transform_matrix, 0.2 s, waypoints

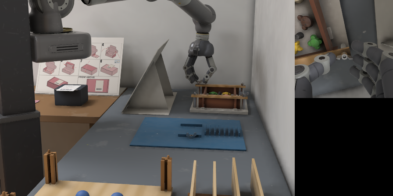R 797 130 98, -2 5 -100, -50 86 6, 34, tips 0 -28 176, 30 23 178, 0 29 179, -30 24 178. Base. Camera -451 -1319 453, 54 81 -23, 83 -55 -1
matrix: -0.865 -0.501 -0.021 0.797 -0.502 0.864 0.052 0.130 -0.007 0.055 -0.998 0.098; gripper: 0.034; thumb: 0.000 -0.028 0.176; index: 0.030 0.023 0.178; middle: 0.000 0.029 0.179; ring: -0.030 0.024 0.178
base: 0.000 0.000 0.000

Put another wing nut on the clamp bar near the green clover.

matrix: -0.865 -0.501 -0.022 0.797 -0.502 0.863 0.052 0.131 -0.007 0.056 -0.998 0.098; gripper: 0.039; thumb: 0.000 -0.031 0.176; index: 0.030 0.026 0.178; middle: 0.000 0.031 0.179; ring: -0.030 0.027 0.178
